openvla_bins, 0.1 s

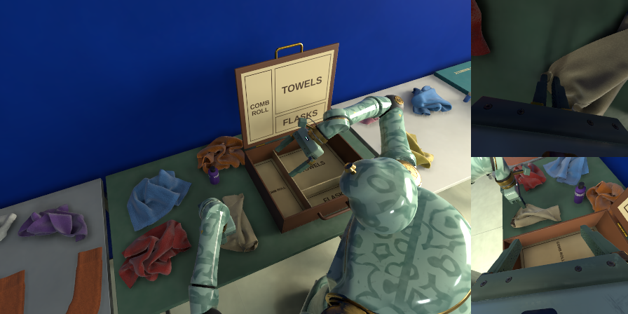R 175 13 938, -71 61 36, -29 -71 64, 110. L -54 300 951, 4 65 76, 92 -32 22, 10. Base. Camera 924, -5 -66 -75

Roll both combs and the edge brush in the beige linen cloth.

128 128 128 128 128 128 255 128 128 128 128 128 128 16 128 128 128
